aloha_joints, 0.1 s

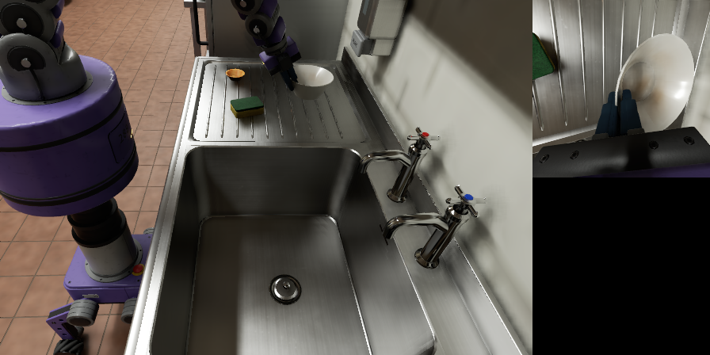R joints -15 14 -2 27 41 1 53, 613 174 1019, 46 13 -88, 85 22 47, 7. Torso joints 190. Base. Camera 460 -706 1472, 8 73 -68, 100 -6 5
[-0.270, 0.241, -0.031, 0.473, 0.722, 0.013, 0.920, 0.08, 0.190, 0.000, 0.000, 0.000]

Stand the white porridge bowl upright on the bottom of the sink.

[-0.224, 0.223, 0.042, 0.505, 0.665, -0.023, 0.861, 0.00, 0.190, 0.000, 0.000, 0.000]
